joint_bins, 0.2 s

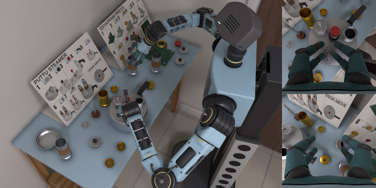R joints 45 61 -48 124 53 -74 128, 510 -204 961, 54 16 -83, 28 -96 0, 65, tips 19 -41 131, 19 41 131, -19 41 131, -19 -41 131. L joints 33 47 -45 118 64 -66 79, 460 81 899, 28 -53 -80, -89 -46 0, 22, tips 19 19 131, 19 -19 131, -19 -19 131, -19 19 131. Torso joints 694. Base. Camera 186 820 2022, 16 -59 -79, -96 -26 0

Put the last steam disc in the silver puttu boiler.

128 128 128 128 128 128 128 149 128 128 128 128 128 128 128 128 128 128 128 128 143 124 130 121 129 120 140 52 128 129 128 128 127 128 128 127 128 128 129 128 128 128 128 128
